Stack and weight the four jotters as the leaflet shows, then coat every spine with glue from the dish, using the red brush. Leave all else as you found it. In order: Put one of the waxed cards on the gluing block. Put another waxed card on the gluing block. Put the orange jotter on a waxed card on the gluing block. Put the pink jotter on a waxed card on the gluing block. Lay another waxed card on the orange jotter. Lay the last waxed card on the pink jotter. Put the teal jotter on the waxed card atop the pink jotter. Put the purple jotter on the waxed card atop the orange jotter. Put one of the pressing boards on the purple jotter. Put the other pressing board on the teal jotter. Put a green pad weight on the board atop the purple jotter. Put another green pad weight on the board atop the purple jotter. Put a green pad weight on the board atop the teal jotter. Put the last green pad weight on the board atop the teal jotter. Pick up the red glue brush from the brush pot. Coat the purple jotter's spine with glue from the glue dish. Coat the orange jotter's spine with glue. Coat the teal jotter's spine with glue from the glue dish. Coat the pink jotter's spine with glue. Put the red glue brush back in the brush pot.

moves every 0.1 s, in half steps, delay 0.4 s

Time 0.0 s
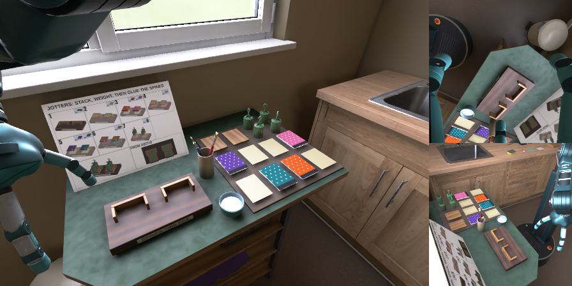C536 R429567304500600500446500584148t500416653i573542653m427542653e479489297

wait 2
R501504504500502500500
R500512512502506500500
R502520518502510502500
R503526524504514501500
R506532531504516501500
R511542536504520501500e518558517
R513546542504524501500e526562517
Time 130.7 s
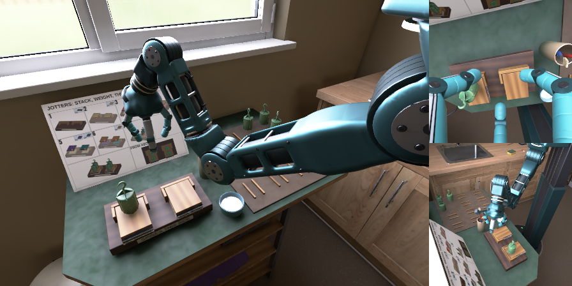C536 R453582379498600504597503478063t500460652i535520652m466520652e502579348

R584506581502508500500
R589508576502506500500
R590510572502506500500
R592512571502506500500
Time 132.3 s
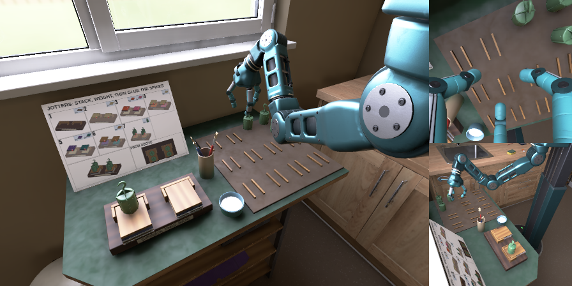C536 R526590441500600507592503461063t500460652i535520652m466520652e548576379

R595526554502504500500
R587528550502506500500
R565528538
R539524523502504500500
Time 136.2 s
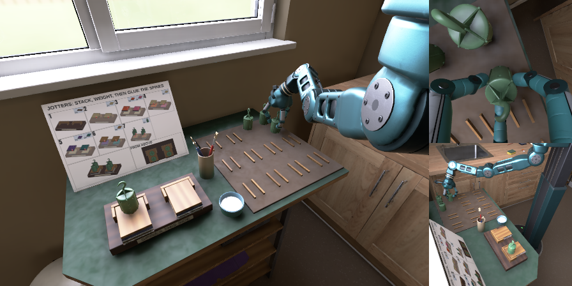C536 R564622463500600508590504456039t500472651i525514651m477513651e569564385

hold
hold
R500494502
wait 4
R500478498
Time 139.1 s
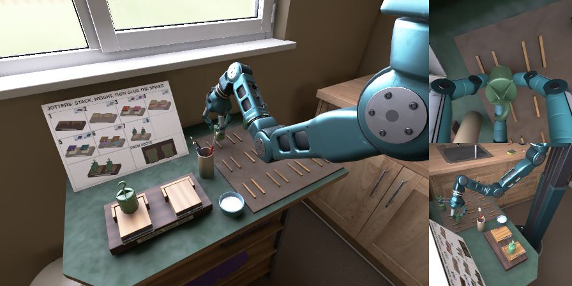C536 R496612435500600509595503469038t500473651i525514651m477513651e535584369

R421490420500492500500i479486489m519491491
R428486415500492502500i479486489m519491491
R439482408500490500500i479486489m519491491
R452482402498490500500i479486489m519491491
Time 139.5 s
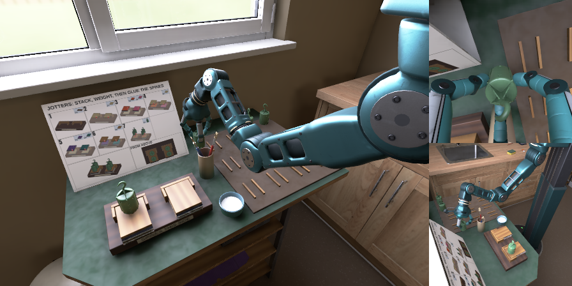C536 R477612422499600509596503473038t500473651i525514651m477513651e525585362

R463478395498490500500i479486489m519491491
R474474393500490500500i479486489m519491491
R486472391500490500500i479486489m519491491
R496472391500490500500i479486489m519491491
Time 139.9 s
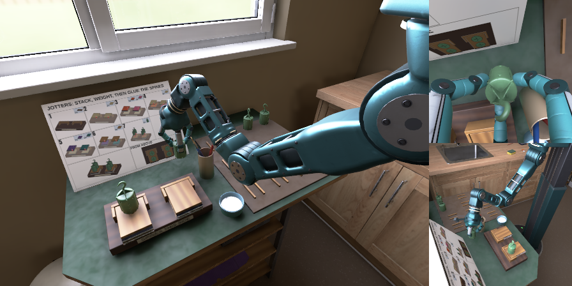C536 R462610405498600509598503479038t500473651i525514651m477513651e517588354

R505472391498488500500i479486489m519492491
R507470391498486500500i479486489m519492491
R505470391498486498500i479485488m519492491
R498474390500484498500i479485488m519492491
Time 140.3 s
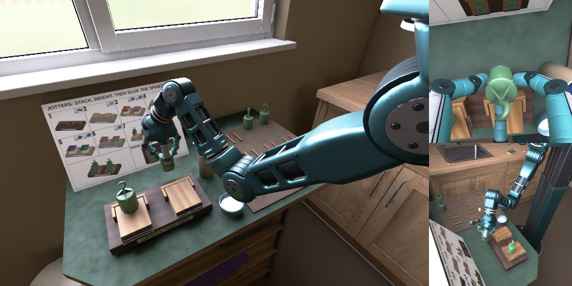C536 R456606383498600509599504487038t500473651i525514651m477513651e514592344

R483478395500482498500i479485488m519492491
R464486403500480500500i479485489m519492491
R446498423498478500500i479485488m519492491
R439512441498478500500i479485488m519492491
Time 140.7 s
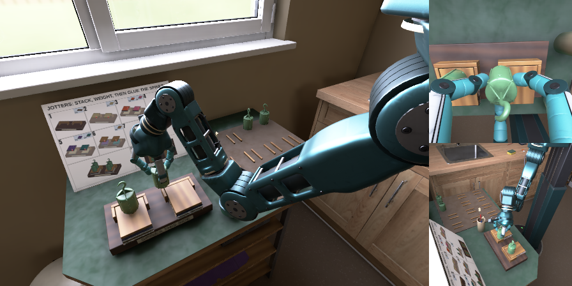C536 R456600360496600508600504496038t500473651i525514651m477513651e512595334

R453522467498484500500i479485488m519492491
R473526485500490500500i479485488m519492491
R489516498t501515494i479485488m519492491
Rt501515494i479485488m519492491
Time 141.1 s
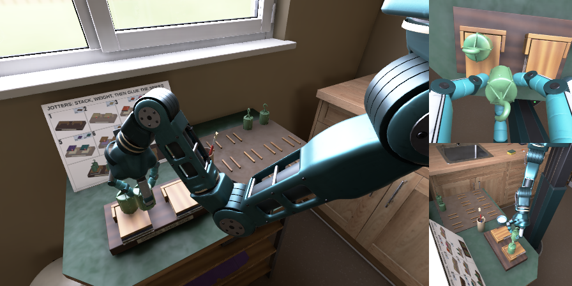C536 R450598340496600508599504510038t500473651i525514651m477513651e507594325

Rt501515494i479485488m519492491
Rt501515494i479485488m519492491
Rt501515494i479485488m519492491
Rt501515494i479485488m519492491
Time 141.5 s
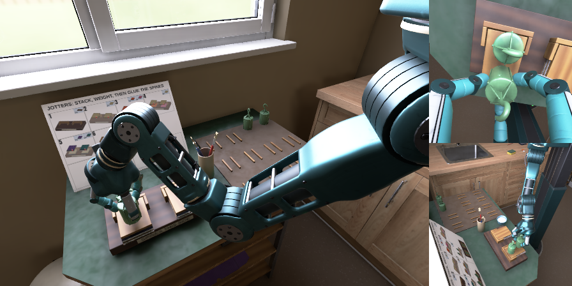C536 R443603336496600507598503518038t500473651i525514651m477513651e506594323

Rt501515494i479485488m519492491
R502498500t501515494i479485488m519492491
Rt501515494i478485488m519492491
Rt501515494i478485488m519492491
Rt501515494i478485488m519493492
Rt501515494i478485488m519493492
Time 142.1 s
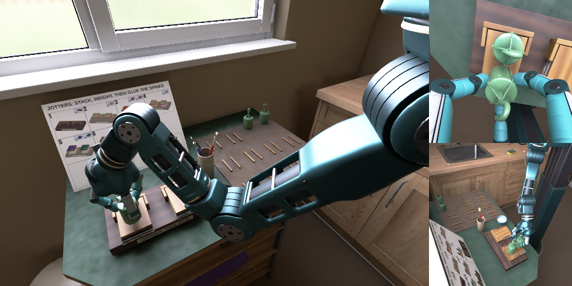C536 R443603336495600507598503518038t500473651i525514651m477513651e507594323

R500504500500500502500t501515494i478484488m519493492
R498516502501500506500t501515494i478484487m519493491
R499524504502500508500t501515494i478484487m519493491
R500522502t501515494i478484487m519493491
R502518500t500508497i488492495m510496496
Rt500499500i499500500m501500500
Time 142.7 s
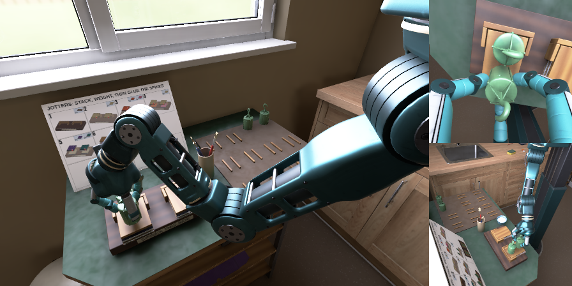C536 R443604336495600507598504518038t500473651i525514651m477513651e507595323

Ri501500500m499500500
R500500500t500499500i501501500m498501500
Rt500499500i501501500m498501500
Rt500498500i501501500m498501500
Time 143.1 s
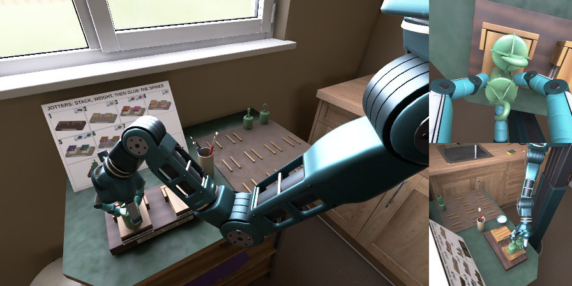C536 R442609336491599508598507518039t500472651i525514651m477513651e511598322

Rt500490500i507504500m492505501
Ri507504500m492505501
Rm493504501
Rt500497501m496502501
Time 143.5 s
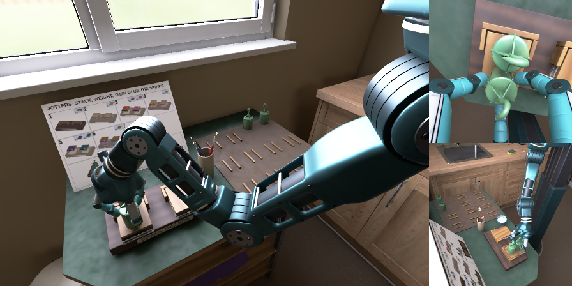C536 R442609336492599508598507518044t500470652i527516652m475515651e511598322

hold
hold
R500482500
R500460500
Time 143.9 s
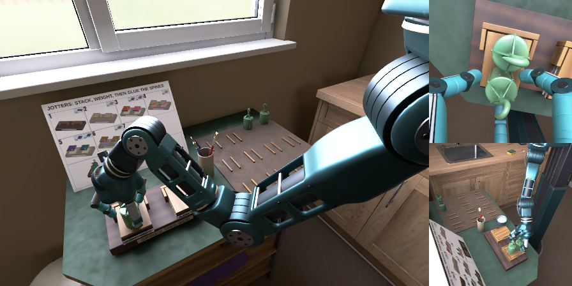C536 R442609336492599508598507518062t500460652i534520652m467519652e511598322

R500436500
R503424504500502500500
R514424520499510504500
R528438539500518508500
R544452565498522513500
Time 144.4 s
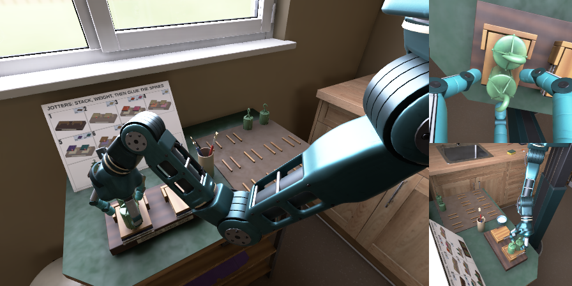C536 R442605336491599508598507518063t500460653i534520652m466520653e509596322

R556460585497526515500
R560470596496526513500
R561478600498524509500
R557484601497524507500
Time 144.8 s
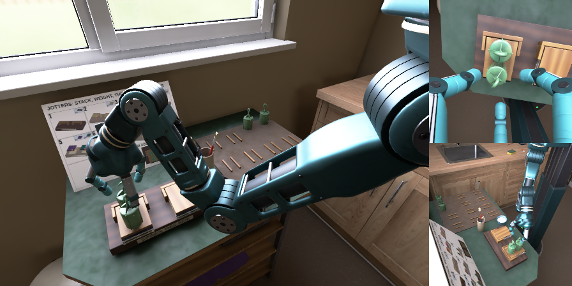C536 R445591340489599508599510511063t500460653i534520652m466520653e503591326

R555486603497522505500
R555490603496522501500
R555494603498520498500
R553496604498520498500
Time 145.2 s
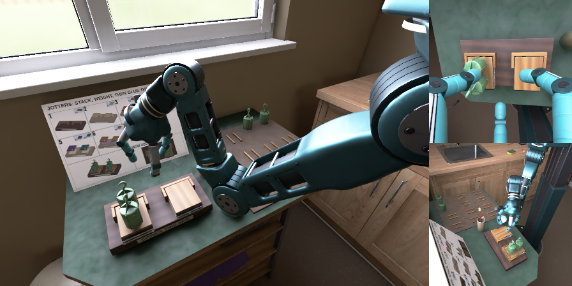C536 R456584359481598509598520494063t500460653i534520652m466520653e509591338

R553498604497520496500
R555500603497518496500
R557502603497518495500
R559504600497518495500
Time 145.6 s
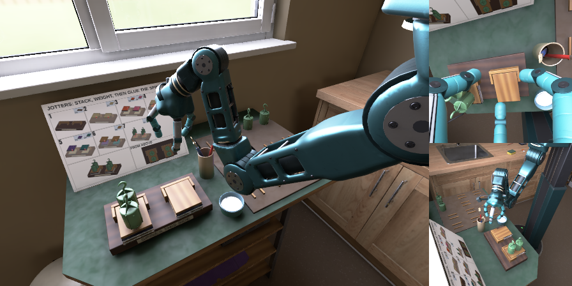C536 R468582380481598509595521478063t500460653i534520652m466520653e516589351

R561506600497518495500
R560508598499518496500
R562510598499520494500
R566512595499520494500
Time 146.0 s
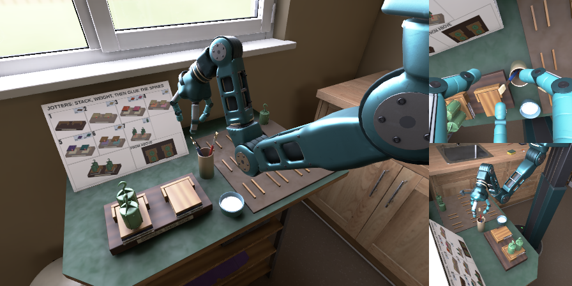C536 R479582402484598509592518465063t500460653i534520652m466520653e523585362

R568514594499518496500
R569518592501518496500
R571518590501518496500
R573520589501518496500
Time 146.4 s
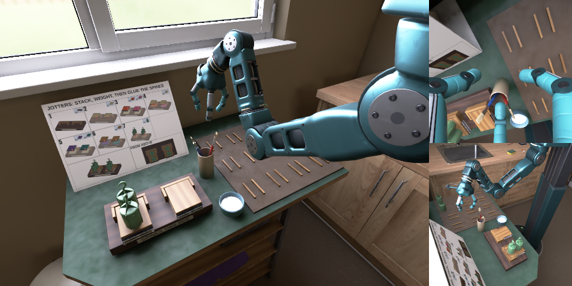C536 R492584422489599508587513452063t500460653i534520652m466520653e530580371

R575522587502520498500
R574524585502520498500
R574526583502520498500
R573532581502520498500
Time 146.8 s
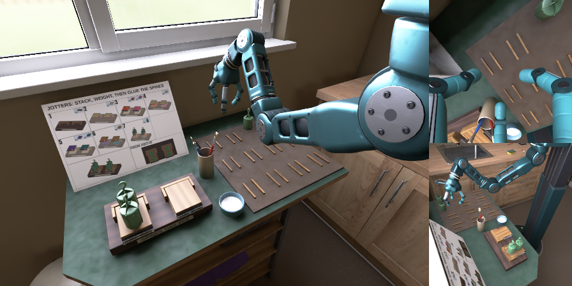C536 R506587442494599508580510441063t500460653i534520652m466520653e538574378

R568536572502520498500
R547534552504516497500
R527528531504512497500
R511518512
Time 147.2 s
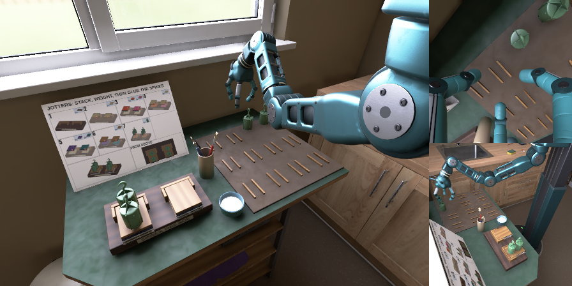C536 R522592459496600508572508431063t500460653i534520652m466520653e546566384

R503506504
hold
hold
hold
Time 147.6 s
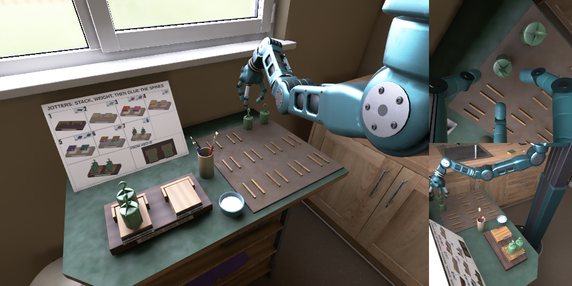C536 R533599471499600508563507423063t500460653i534520652m466520653e550558388

hold
R498500500
R498500500
R498500500
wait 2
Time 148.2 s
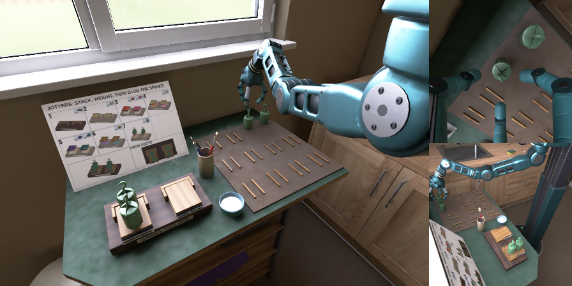C536 R533600471499600509563507422063t500460653i534520652m466520653e550558388

R500514498
R502532498498502502500
R501554496
R502566498
R500574498
R500566500
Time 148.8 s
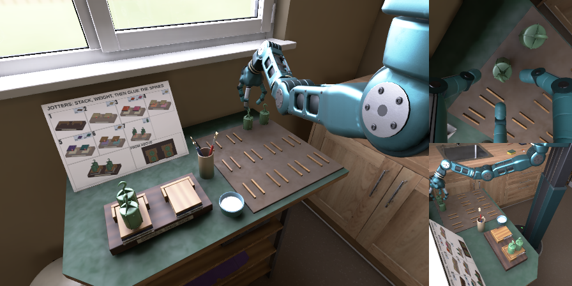C536 R533602471499600509562507422063t500460653i534520652m466520653e550559388

R500552500
R500536500
hold
R500504500
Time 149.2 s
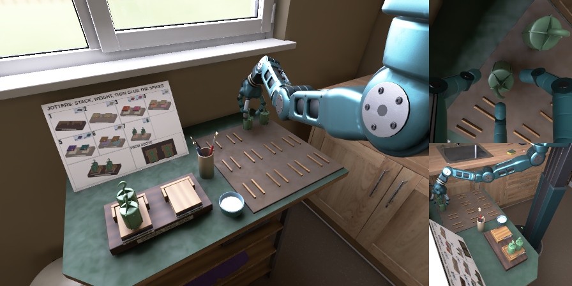C536 R533615471499600508562507422063t500460653i534520652m466520653e551562387

R500500500
Rt500503500i498499501m503499500
Rt500509500i493496501m507496500
Rt500512500i490494500m511494500
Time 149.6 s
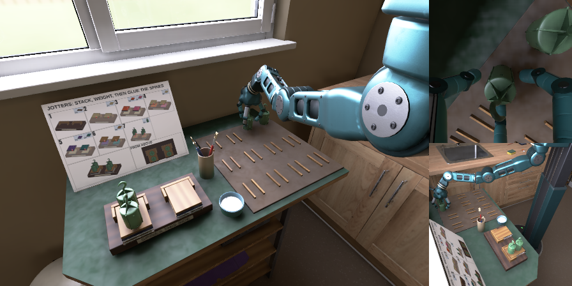C536 R533622471499600508562507422063t500460653i534520652m466520653e551563386

Rt500513500i489494500m511494500
Rt500503499i496498499m504498499
Rt500508497i489494496m510494496
Rt500515493i480489490m518490491
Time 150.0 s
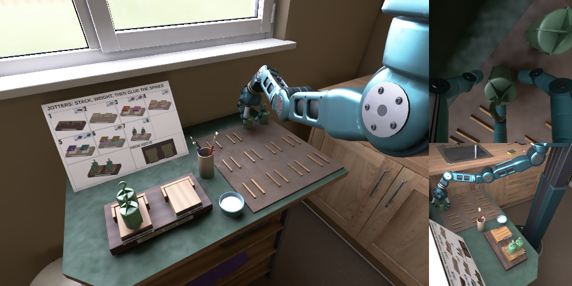C536 R533622471499600508562507422054t500465653i531518653m470517653e551563386

Rt500520491i476486487m522487488
Rt500519492m521488489
Rm520488489
hold
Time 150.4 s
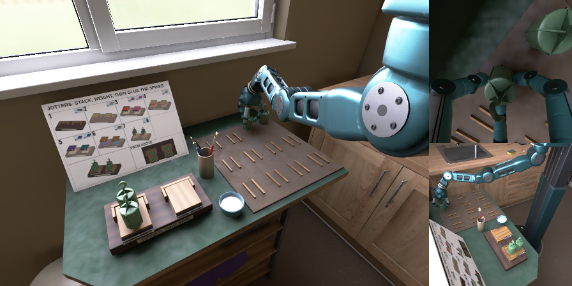C536 R533622471499600508562507422040t500471652i525515652m477513652e551563386

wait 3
R500496500
hold
hold
R500478500
R500462500
R500450492502498500500
R500452478500496500500i478486488
R496460450500492500500i478486488
R493470424500490500500i478486488
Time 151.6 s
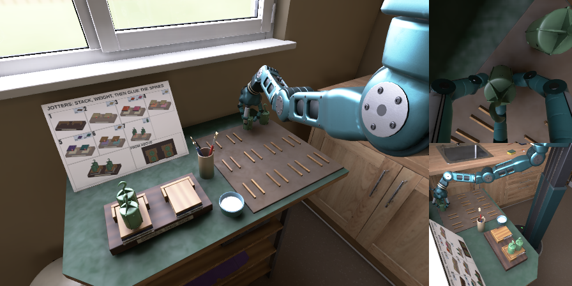C536 R533621471499600508562507422038t500472652i524514652m478513651e551563386

R490482400500490500500i478486488
R488486390498490500500i478485488
R487490386498488500500i478485488
R485492387498488500500i478485488m519488490
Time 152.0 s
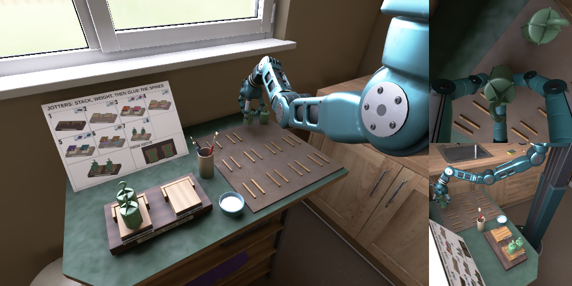C536 R533612466498600509564508424038t500472652i524514652m478513651e551569383

R485496387498488500500i478485488m519488490
R483498385498488500500i478485488m519488490
R481498385498488498500i478485488m519488490
R479498386498486498500i478485488m519488490
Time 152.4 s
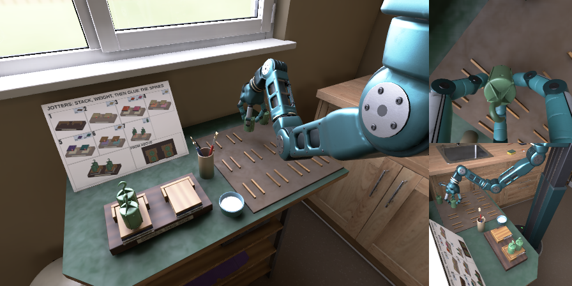C536 R531609445497600509570508429038t500472652i524514652m478513651e551586370

R478498388498486500500i478485488m519488490
R474500389498486500500i478485488m519488490
R466500391498484500500i478485488m519488490
R458500394498480500500i478485488m519488490
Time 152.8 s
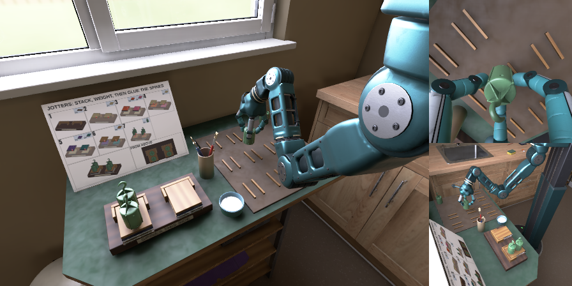C536 R528609422497600509575508435038t500472652i524514652m478513651e550598356

R444498405498478500500i479485488m519488490
R431496418498474500500i479485488m519488490
R412492438498470500500i479484488m519487490
R400488457498468500500i479484488m519487490
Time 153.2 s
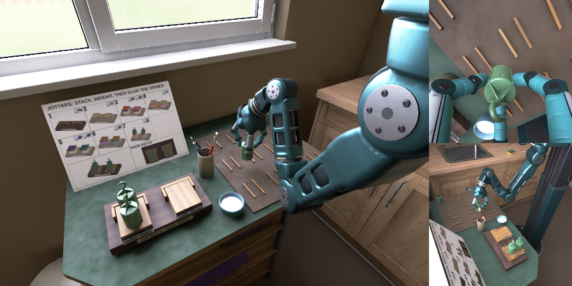C536 R522609399496600509581508443038t500472652i524514652m478513651e549605343

R392480469498470500500i479484488m519487490
R390472469498470500500i479484488m519487490
R393468464500472500500i479484488m519487490
R398468457500472502500i479484488m519487490
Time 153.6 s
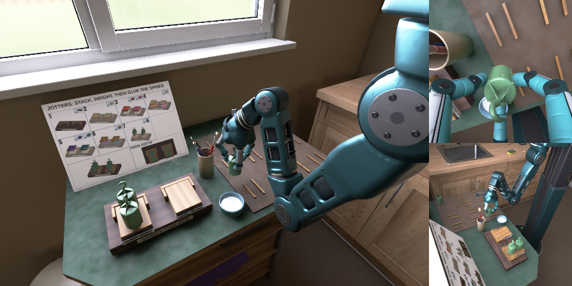C536 R509609381495600508590508458038t500472652i524514652m478513651e544607336

R407474455500474502500i479484488m519487490
R418482457498476502500i479484488m519487490
R440496467498482502500i479484488m519487490
R465508480500486502500i479484488m519487490
